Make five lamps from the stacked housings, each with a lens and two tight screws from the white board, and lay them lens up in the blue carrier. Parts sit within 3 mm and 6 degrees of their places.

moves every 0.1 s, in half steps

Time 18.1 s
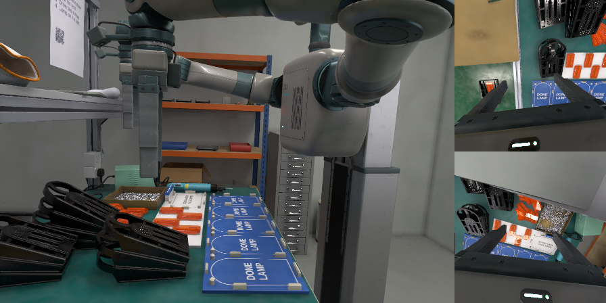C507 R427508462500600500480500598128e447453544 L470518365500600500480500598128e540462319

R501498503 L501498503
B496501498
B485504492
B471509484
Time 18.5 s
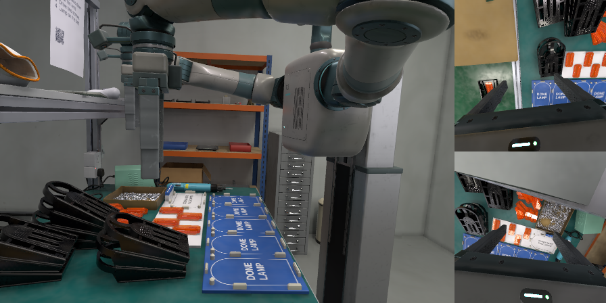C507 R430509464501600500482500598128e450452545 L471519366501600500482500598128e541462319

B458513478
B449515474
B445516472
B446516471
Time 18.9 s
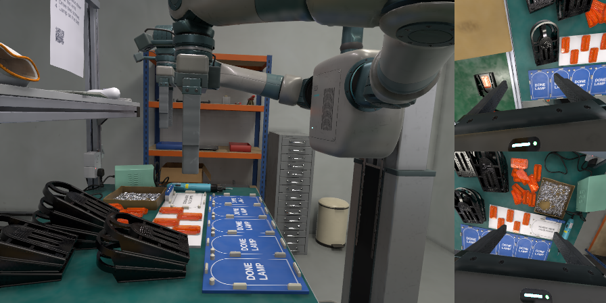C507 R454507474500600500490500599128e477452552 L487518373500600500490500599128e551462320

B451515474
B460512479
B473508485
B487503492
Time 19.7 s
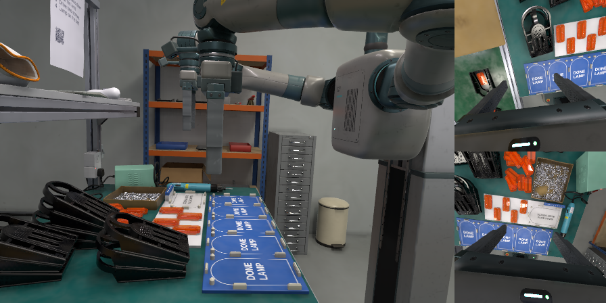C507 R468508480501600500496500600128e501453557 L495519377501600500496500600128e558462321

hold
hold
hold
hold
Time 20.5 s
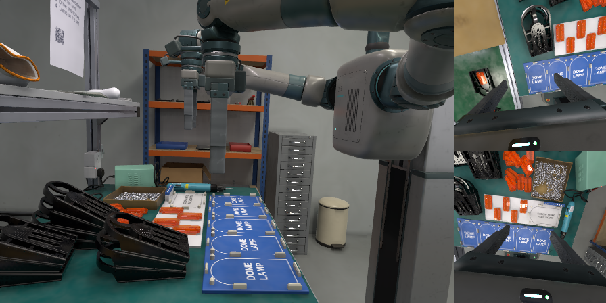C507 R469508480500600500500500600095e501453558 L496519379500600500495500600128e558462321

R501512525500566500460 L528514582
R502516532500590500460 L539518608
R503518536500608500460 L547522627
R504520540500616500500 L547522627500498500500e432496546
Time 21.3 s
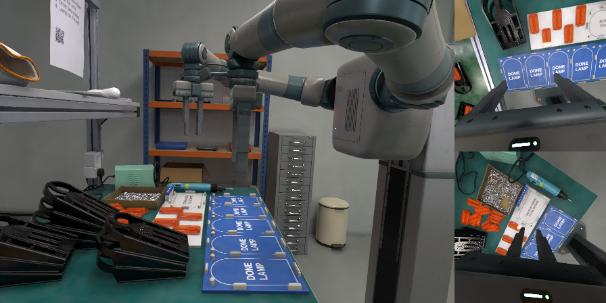C507 R469515492500600500595500531030e504453568 L507525410500600499494501600128e542461332

R504522538500620500500e511498530
R504522538500620500500
R502520540500618500500
R502520540500618500500
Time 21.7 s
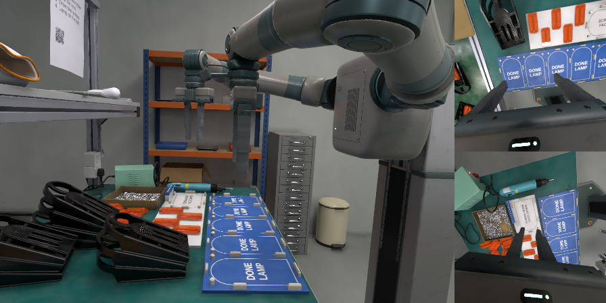C507 R469519498500600500592500460030e506453574 L507525410500600500495500600128e541461333

R502520540500618500500
R504520538500618500500
R504520538500618500500e513500528
R503520536500612500500e512496524
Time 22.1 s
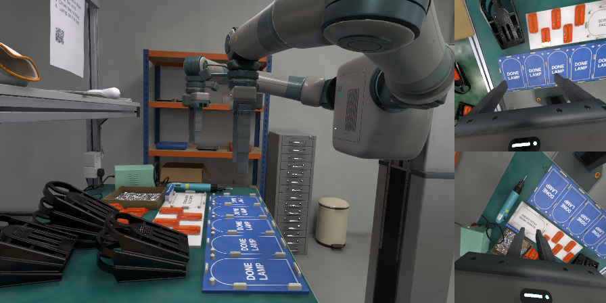C507 R470523505501600500543500410030e509453580 L507525410500600500495500600128e541461333

R502516530500592500500
R502510523500568500500
R503506513500540500500
hold
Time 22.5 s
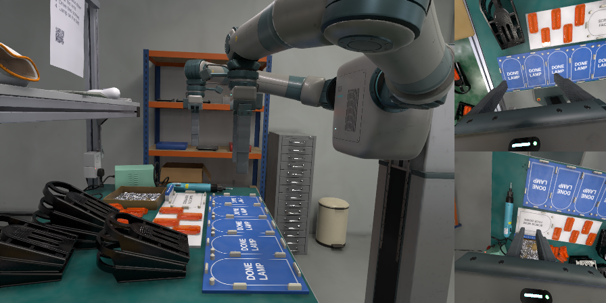C507 R470525508501600500506500400030e510453583 L507525410500600500495500600128e541461333

hold
hold
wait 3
R506496502 L503496503
hold
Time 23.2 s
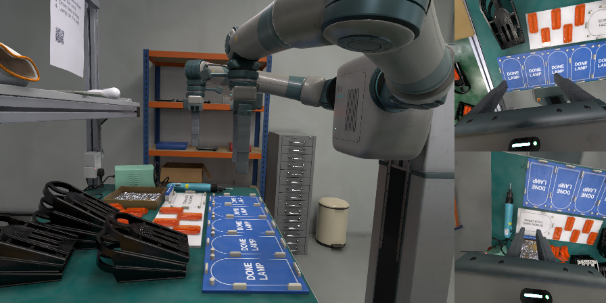C507 R470525508501600500505500400030e510453583 L507525410500600500495500600128e541461333

hold
hold
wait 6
L484506490499498502500
L458516478498496506500
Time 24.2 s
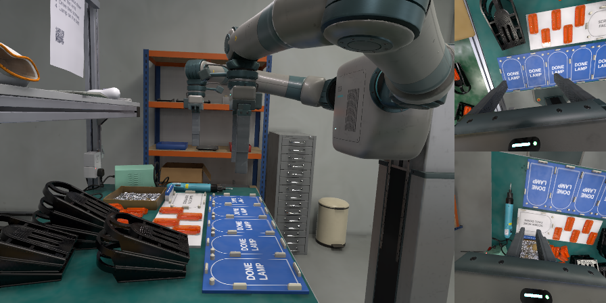C507 R470525509501600500505500400030e511453583 L506525410500600500494500600128e541461333

L424532461499492510500
L396544447499488512500
L378554436498486514500
L371556434498486514500e490532506
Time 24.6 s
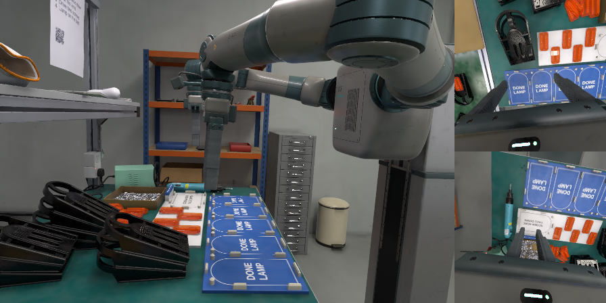C507 R470525509501600500505500400030e511453583 L488533401494600499487500599128e542466332

L376558438498486516500e487526509
L389558443498488514500
L424558461499492512500
L458554478
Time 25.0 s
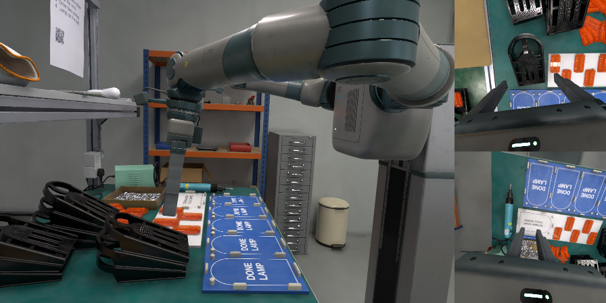C507 R470525509501600500505500400030e511453583 L470544392488599498481499598128e540471333

L483540493
L494524500
hold
hold
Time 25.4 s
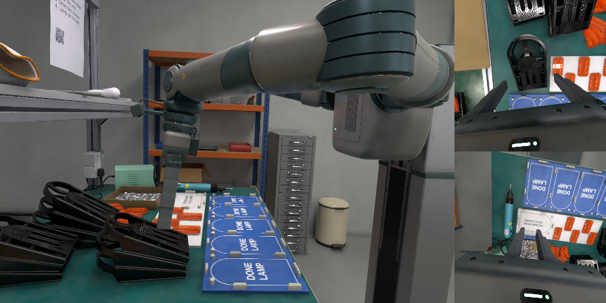C507 R470525509501600500505500400030e511453583 L469549391486599498481499598128e539474334

hold
hold
L500512500
L498526499500498500500
L496542501
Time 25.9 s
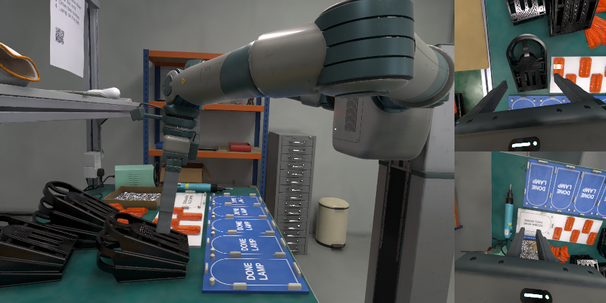C507 R470525509501600500505500400030e511453583 L468551391486599498480499598128e539475334

L496546501
L496548501500500500500
L496542501
L498540501
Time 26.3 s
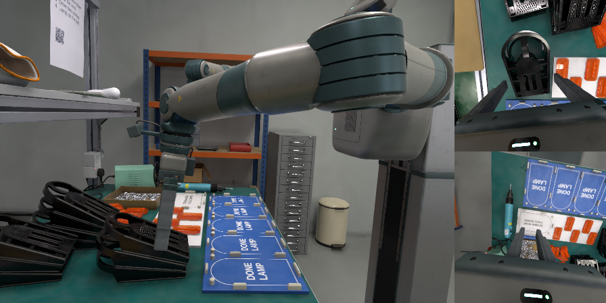C507 R470525509501600500505500400030e511453583 L467560391487599498480499598128e538479335

L498534501
L500522500
L500510500
hold
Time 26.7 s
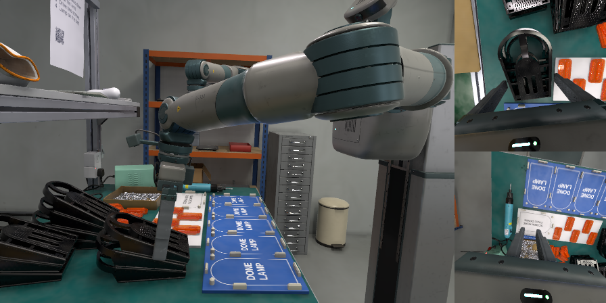C507 R470525508501600500505500400030e511453583 L467564391486599498480499598128e538482336

hold
hold
L502498501500500500472
hold
hold
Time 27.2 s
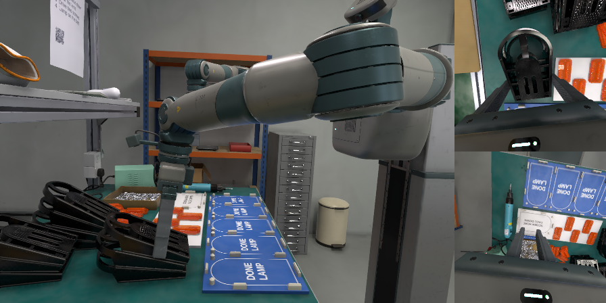C507 R470525509501600500505500400030e511453583 L467564391486599498480499598111e538482336

hold
R501496498496498501500 L504486501e495486503
R500494492487496501500 L506464502e498476499
R501490482473492499500 L510434509504502501500e503470495
R500486469458488495500 L517410523511506499500e509466490
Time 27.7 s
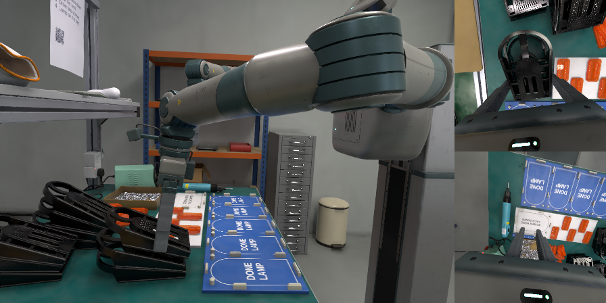C507 R470524507501600493508493401030e512454586 L467559391486599499480499598111e538478335

R498482460446486494500 L520410547521512497500
R497480456439484494500 L522430579536520495500
R497478456436482497500 L520450601549528495500
R495478455435480501500 L522462611557530495500
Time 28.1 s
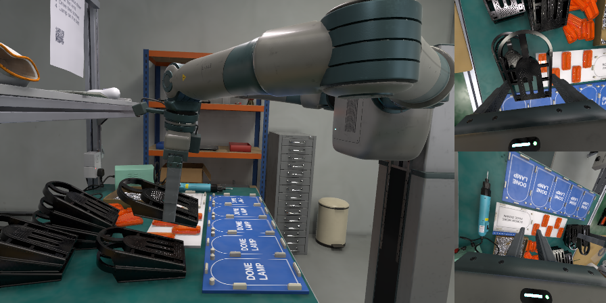C507 R469521500506592461516461409030e515464594 L471546403489598518490481598111e541476333

R495478457434480505500 L521466613559532497500
R497480458435480509500 L521466613560532502500
R496484462438482516500 L520466611559532505500e503548503
R495486464438482521500 L520468611559532512500e500554508
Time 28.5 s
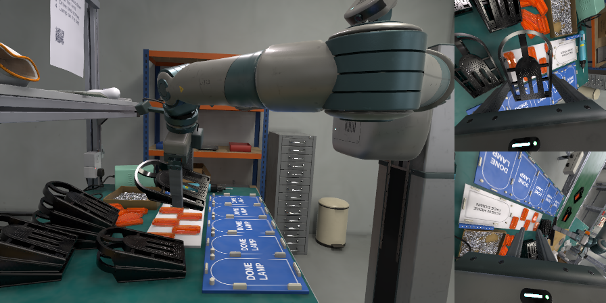C507 R468518492509571431529431433030e520478601 L474541422497586551508449586111e542483332

R495488464441482526500 L520472609558534516500e499562512
R495492465442482530500 L519478605554532521500e498570516
R494494467444484532500 L519480600553532525500e499580520
R496494470444486532500 L518482596552530531500e500582523
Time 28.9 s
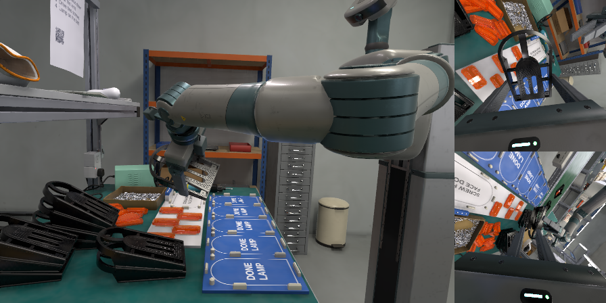C507 R467517486508545411547420463030e524495603 L477537440502565576530427561111e542493334

R497494472445486535500 L518484594551528534500
R499494475445486535500 L517486590550526536500
R500496477450488530500 L518486588548526536500
R501496482460490524500 L519486584546526535500
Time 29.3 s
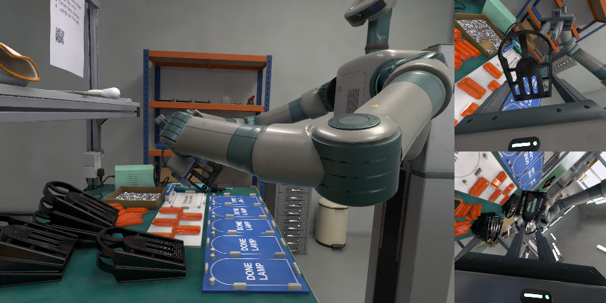C507 R466516482510517402565424493030e528513598 L480534456506540592554422531111e542509340

R502496486473494516500 L517488575541522532500
R502496492 L515490560534518526500
L512492539523512516500
L507494519512506509500
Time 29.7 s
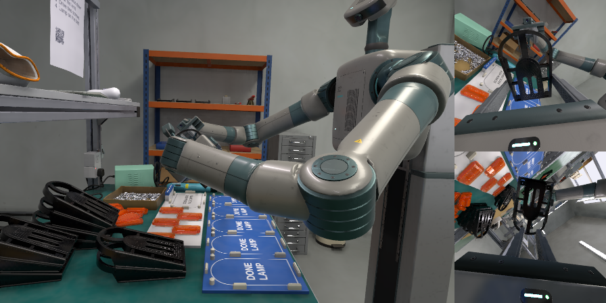C507 R466516480511506401570429504030e529520594 L483533467512521597569428507111e541523349

L504496507
hold
hold
hold
R504500485
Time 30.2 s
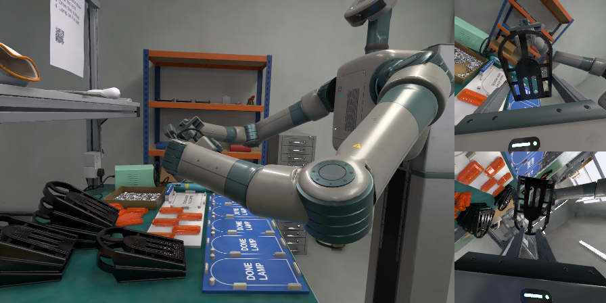C507 R466516480511506401570429504030e529520594 L483533468513519597570429505111e541524350

R504500468498500501500
R507502452
R506502446
R507502450
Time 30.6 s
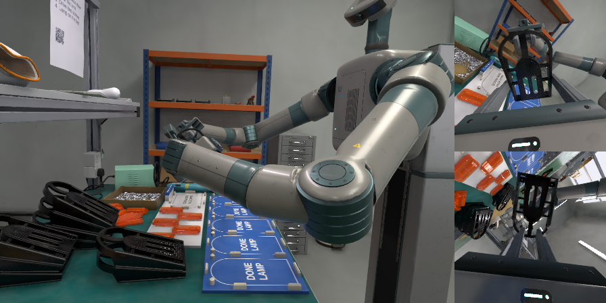C507 R466516473512505401570429504030e527522591 L483533468513519597570429505111e541524350

R508500455
R508500463
R507498467
R506500479
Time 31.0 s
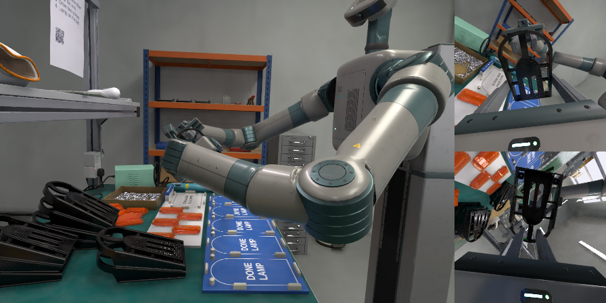C507 R467517466512505401571429505030e525523587 L483533468513519597570429505111e541524350

hold
hold
R502498499 L502498501
hold
hold
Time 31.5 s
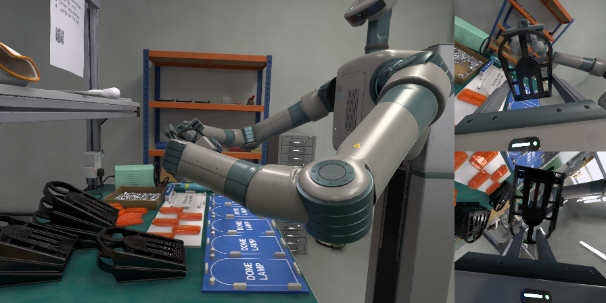C507 R467517464511505401571429504030e524523586 L483533468513519597570429505111e541524350

R502498501
R502498501500500500469
hold
hold
hold
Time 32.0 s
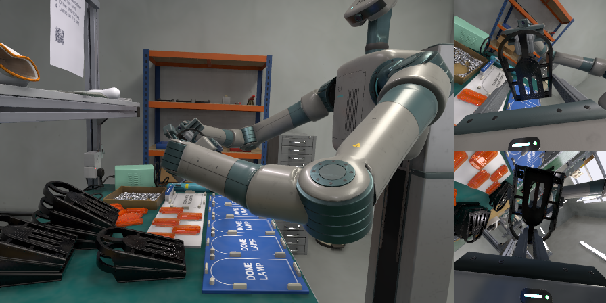C507 R467517464511505401570429504013e524523586 L483533468513519597570429505111e541524350

hold
hold
L502498501500500500517
hold
hold
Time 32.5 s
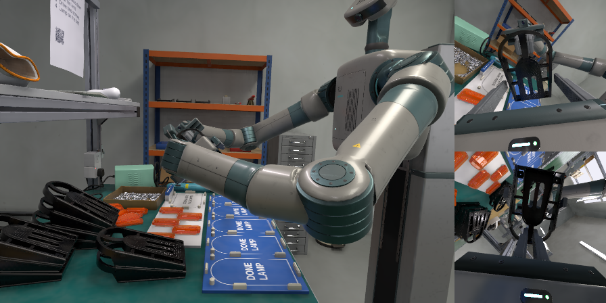C507 R467517464511505401571429504013e524523586 L483533468513519597570429505128e541524350

hold
L501496488
L498492468e506488487
R503500503502498501500 L493486434499498498500e514478471
R505504505510492501500 L488482399495496495500e523466454
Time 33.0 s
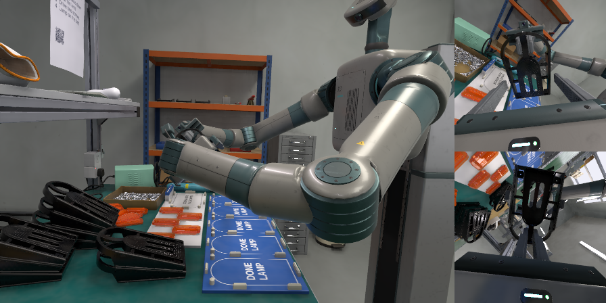C507 R467517464512506401571429504013e524522586 L482532463512519597570428505128e543522347

R506510508522486502500 L486486391488490484500e527456445
R510514511536478504500 L486496407479482471500e523444446
R510520517546472504500 L485506432469476461500
R510524523551468503500 L486510444466472456500
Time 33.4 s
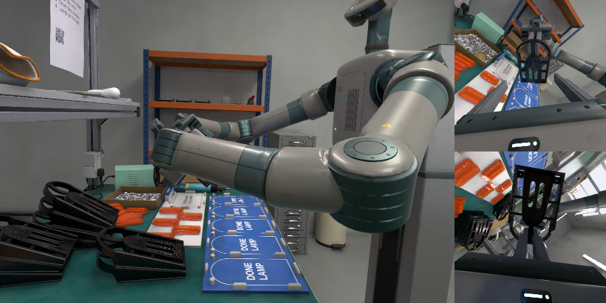C507 R469520466523523405571430500013e518513585 L479531447507529596557420520128e547513337

R509528527554468506500 L487512449464470455500
R507532527556468509500 L489514449462468455500
R507534527555470513500 L489514449463468455500
R507540529554470516500 L489514447462470455500
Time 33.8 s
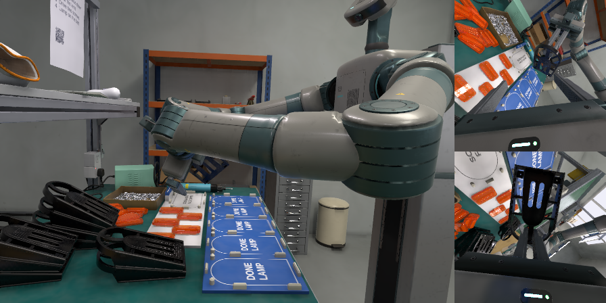C507 R470525470538552423575434492013e509498577 L477534438500548588528416546128e548501332

R504546530552470522500e463424446 L490516445462470457500
R502552532551472526500e467432447 L489518441460470458500
R500556531550472530500e474442451 L489522435454470463500
R498560531547474533500e479460455 L488526428450472470500
